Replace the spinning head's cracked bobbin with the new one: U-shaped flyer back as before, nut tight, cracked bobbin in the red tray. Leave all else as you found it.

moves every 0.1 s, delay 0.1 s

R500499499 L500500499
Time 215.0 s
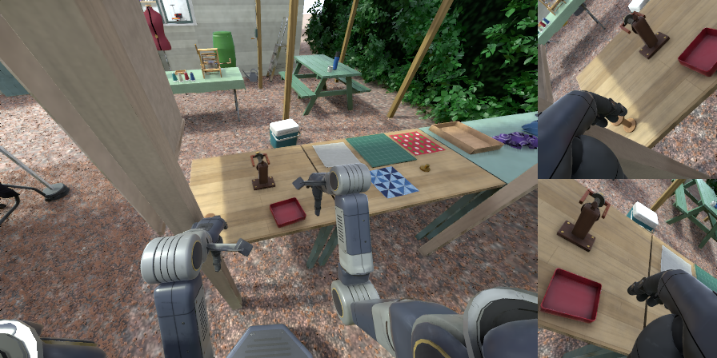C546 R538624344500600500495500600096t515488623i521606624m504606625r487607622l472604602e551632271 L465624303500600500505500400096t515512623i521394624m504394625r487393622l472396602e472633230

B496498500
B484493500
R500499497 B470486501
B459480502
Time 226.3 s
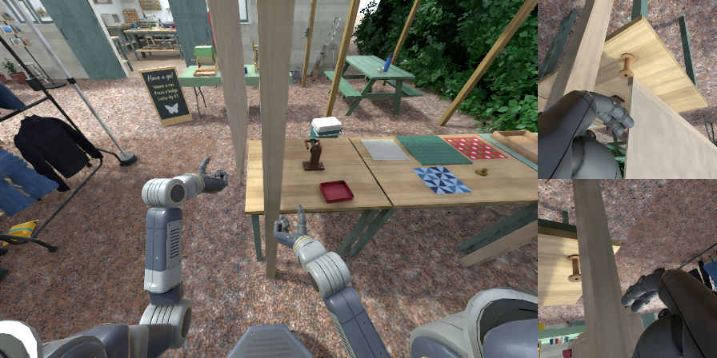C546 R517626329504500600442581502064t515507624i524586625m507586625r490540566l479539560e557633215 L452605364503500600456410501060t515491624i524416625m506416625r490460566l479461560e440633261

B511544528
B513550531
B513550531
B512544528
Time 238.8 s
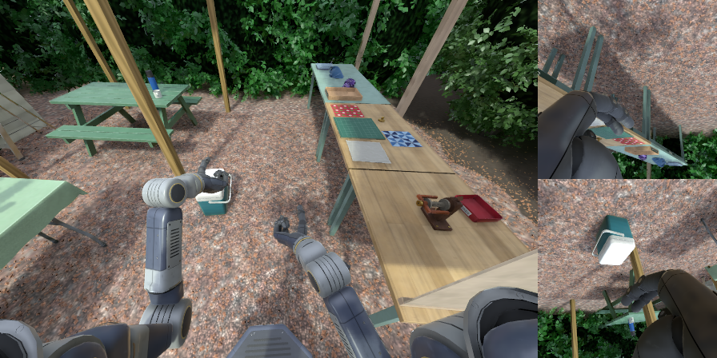C546 R518626329504500600443582502064t515507624i524586625m507586625r490540566l479539560e559633215 L452606364503500600455411502060t515491624i524416625m506416625r490460566l479461560e441633261

B559520423
B557520426
B554520429
B551518433
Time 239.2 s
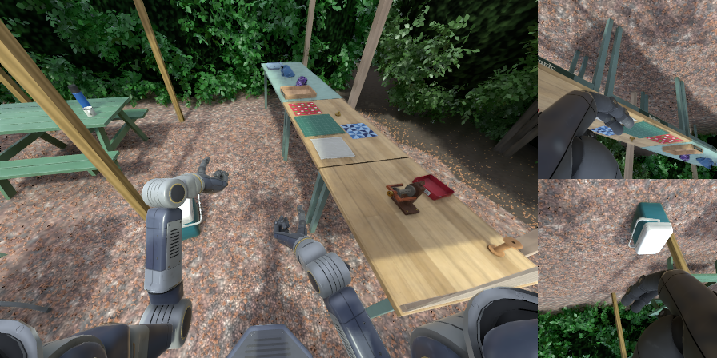C546 R518626329504500600443582502064t515507624i524586625m507586625r490540566l479539560e559632215 L453606363503500600455411502060t515491624i524416625m506416625r490460566l479461560e441633260

B547517437
B543516443
B539515449
B534513455
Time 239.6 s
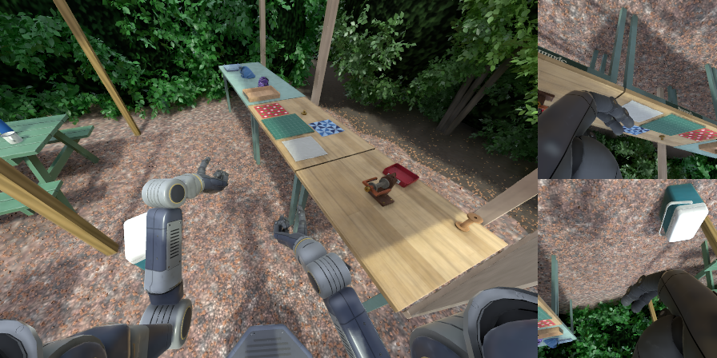C546 R518626328504500600443582502064t515507624i524586625m507586625r490540566l479539560e559632214 L452606363503500600455411502060t515491624i524416625m506416625r490460566l479461560e441633260

B529511461
B524509468
B518507476
B512505484
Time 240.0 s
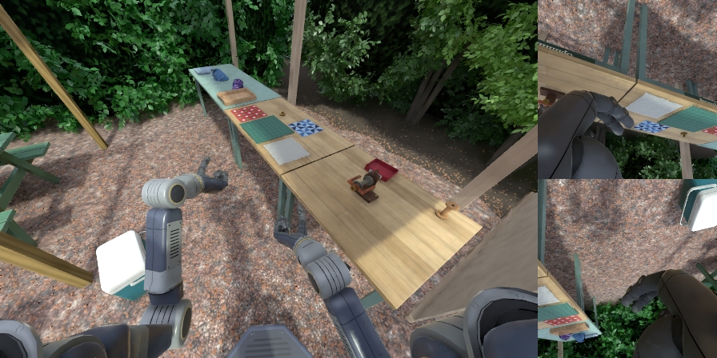C546 R518626328504500600443582502064t515507624i524586625m507586625r490540566l479539560e559632214 L452606363503500600455411502060t515491624i524416625m506416625r490460566l479461560e441633260

B506503491
B504502495
B507505491
B515510481
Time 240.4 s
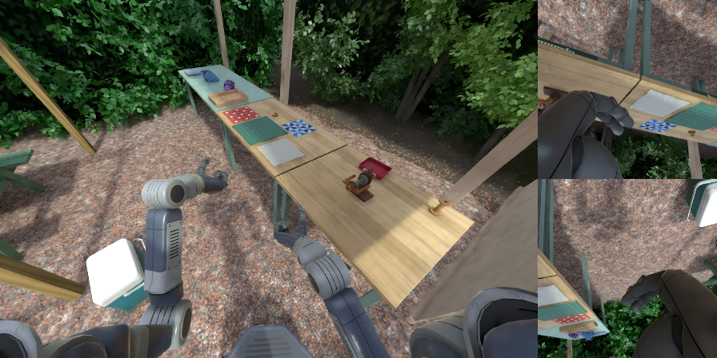C546 R517626329504500600443582502064t515507624i524586625m507586625r490540566l479539560e558632215 L452606363503500600455411501060t515491624i524416625m506416625r490460566l479461560e440634261

B524516470
B533521460
B540525451
B546528444
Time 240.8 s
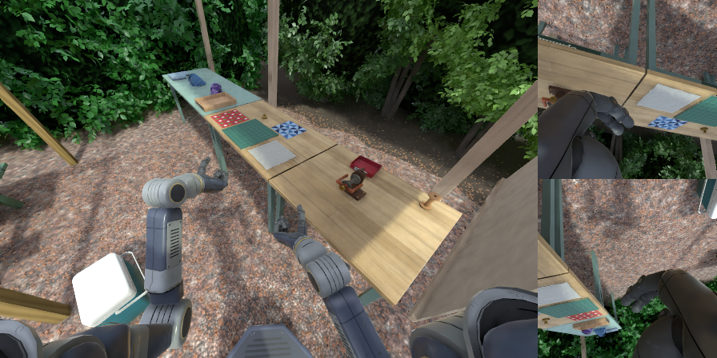C546 R517626329504500600442582502064t515507624i524586625m507586625r490540566l479539560e557633217 L452605364503500600455411501060t515491624i524416625m506416625r490460566l479461560e440634262

B551530438
B554532434
B556533431
B556534431
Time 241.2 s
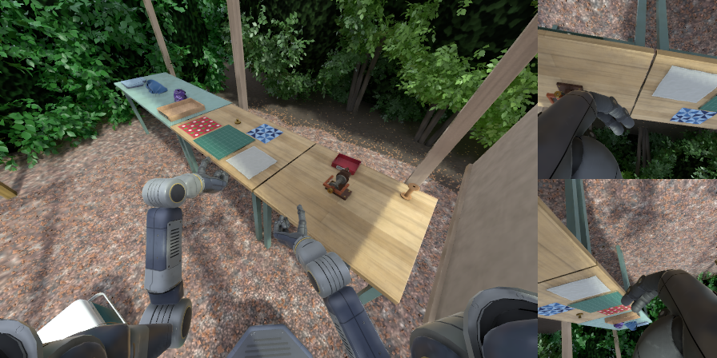C546 R518626329504500600443582502064t515507624i524586625m507586625r490540566l479539560e558633216 L452606364503500600455411502060t515491624i524416625m506416625r490460566l479461560e441633261

B556533431
B554532434
B550530438
B545528444
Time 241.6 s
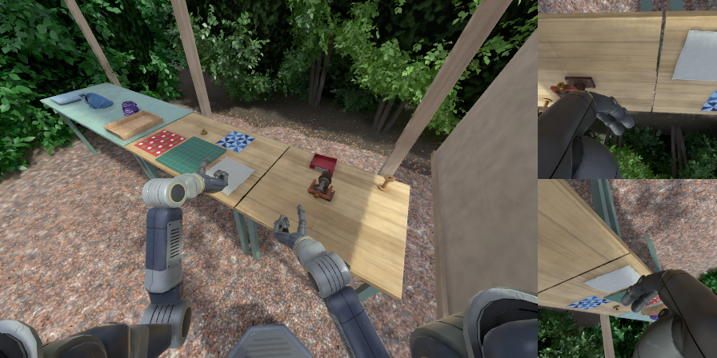C546 R518626329504500600443582502064t515507624i524586625m507586625r490540566l479539560e559633215 L453606364503500600455411502060t515491624i524416625m506416625r490460566l479461560e441633260

B539524451
B532520460
B525516470
B516511480
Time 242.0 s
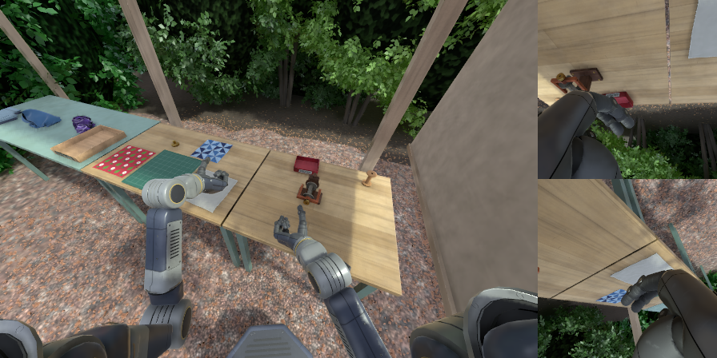C546 R518626328504500600443582502064t515507624i524586625m507586625r490540566l479539560e559632213 L453606363503500600455411502060t515491624i524416625m506416625r490460566l479461560e441633259

B507505490
hold
B501500499
B502501498
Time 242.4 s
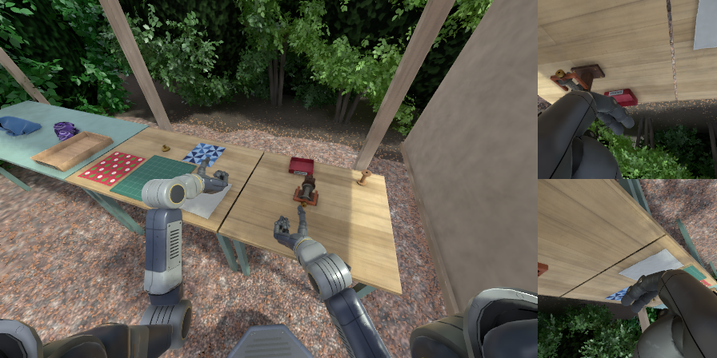C546 R518626328504500600443582502064t515507624i524586625m507586625r490540566l479539560e559632213 L453606363503500600455411502060t515491624i524416625m506416625r490460566l479461560e441633259

B503502497
B503502496
B504503495
B505504494
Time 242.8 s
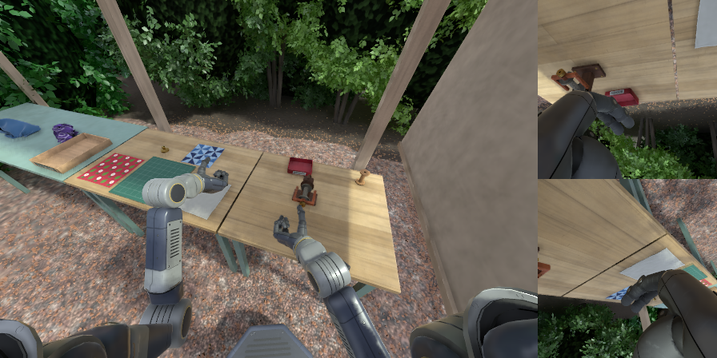C546 R517626329504500600443582502064t515507624i524586625m507586625r490540566l479539560e558633215 L452606364503500600455411502060t515491624i524416625m506416625r490460566l479461560e440633260

B505504494
B505503493
B506504492
B507505491
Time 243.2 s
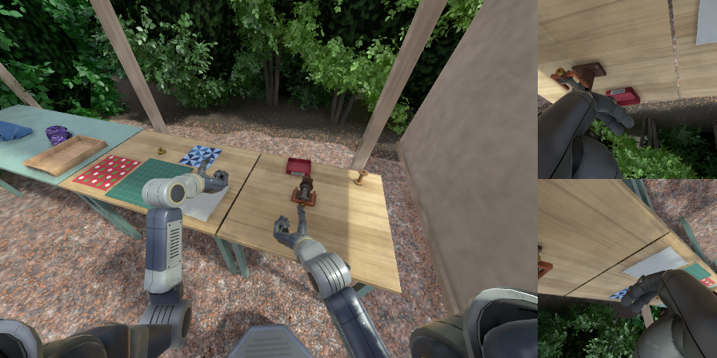C546 R518626329504500600443582502064t515507624i524586625m507586625r490540566l479539560e558632215 L452606364503500600455411502060t515491624i524416625m506416625r490460566l479461560e441633261

B508505491
B508505490
B508505490
B508505490
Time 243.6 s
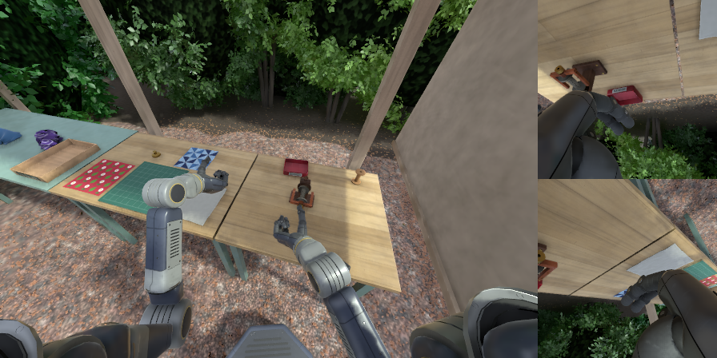C546 R518626329504500600443582502064t515507624i524586625m507586625r490540566l479539560e558633215 L452606364503500600455411502060t515491624i524416625m506416625r490460566l479461560e441633260

B508506489
B509506489
B509506489
B509506489
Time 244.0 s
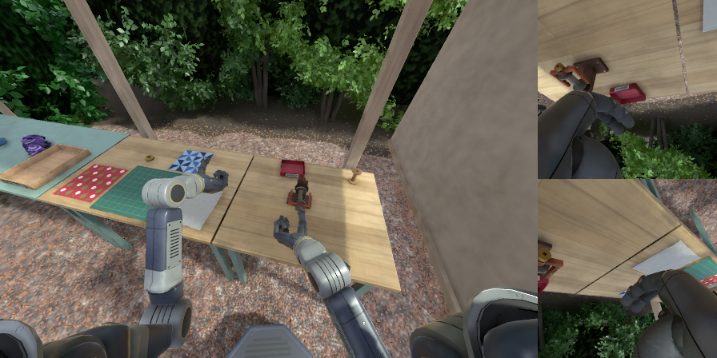C546 R517626329504500600443582502064t515507624i524586625m507586625r490540566l479539560e558632215 L452606364503500600455411502060t515491624i524416625m506416625r490460566l479461560e440633261

B509506489
B509506489
B508505489
B508505490
